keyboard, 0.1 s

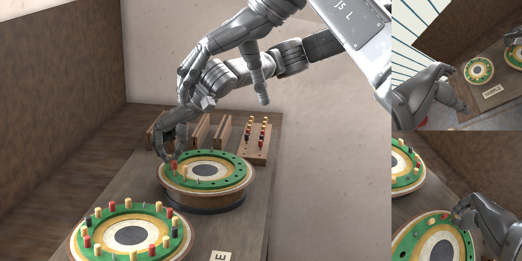R -62 496 1026, -3 100 0, -100 -3 4, 5, tips 14 38 125, 24 57 126, 6 59 125, -10 41 61, -21 40 55. L 45 226 681, 0 100 0, 98 0 -21, 96, tips 15 12 123, 21 -106 124, 4 -106 125, -13 -107 122, -28 -104 102. Base. Camera 620, 0 39 92, 100 0 0

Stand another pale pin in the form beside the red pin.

R> f3 x5 thumb -1 -4 2 index 0 1 1
